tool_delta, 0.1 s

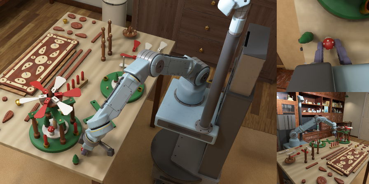R -135 1126 807, -34 94 4, 13 0 99, 29. Base. Camera 1163, 5 69 72, 100 -8 0

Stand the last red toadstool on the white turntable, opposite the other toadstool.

R500500500500500500471
